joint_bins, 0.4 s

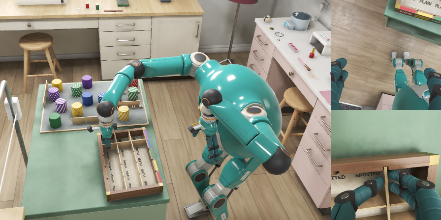R joints 116 38 -83 63 -86 90 -28, 618 -96 45, -2 -10 -99, -21 -97 11, 4, tips 0 -11 145, 12 10 146, -12 11 146. L joints 116 94 -47 130 -53 106 -18, 330 251 247, -1 -1 -100, 0 -100 1, 126, tips 0 75 145, 12 -74 147, -12 -74 147. Torso joints 380. Base. Camera 953 1077 1242, -37 -69 -63, -90 43 6

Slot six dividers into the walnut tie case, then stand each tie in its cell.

132 129 129 128 130 132 128 26 128 127 128 128 129 128 128 129 128 128 128 128 128 128 128 128 255 128 128 128 128 128 128 128 128 128 128 128 128 128
